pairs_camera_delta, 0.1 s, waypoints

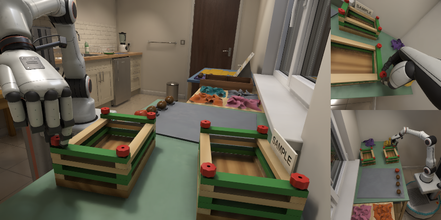R -247 61 464, -3 95 32, 75 24 -62, 9, tips 15 44 177, 29 84 179, 9 63 99, -14 59 87, -31 58 79. Base. Camera 347, 4 -95 -32

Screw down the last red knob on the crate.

position x=+0 y=+0 z=+0 rotation rx=-0.4 ry=-0.1 rz=+0.4 grip=-9 thumb thumb_x=+11 thumb_y=+11 thumb_z=-3 index index_x=-5 index_y=-11 index_z=-3 middle middle_x=+0 middle_y=+0 middle_z=+0 ring ring_x=+0 ring_y=+0 ring_z=+0 little little_x=+1 little_y=+0 little_z=-1 | base forward=+0 left=+0 turn_left=+0.0
